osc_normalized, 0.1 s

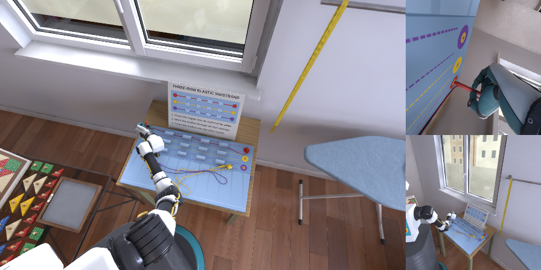R 638 -411 50, 71 -60 -38, 63 78 -5, 0, tips 16 36 106, 19 56 109, 6 45 63, -10 43 56, -22 42 51. Base. Camera -93 -279 1118, 39 -29 -88, -61 -79 -1

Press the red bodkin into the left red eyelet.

[0.000, 0.005, -0.004, 0.000, 0.000, 0.000, 0.86, -0.002, -0.015, 0.000, -0.002, 0.014, 0.001, 0.000, 0.000, 0.000, 0.000, 0.000, 0.000, 0.000, 0.000, 0.000, 0.000, 0.000, 0.000]
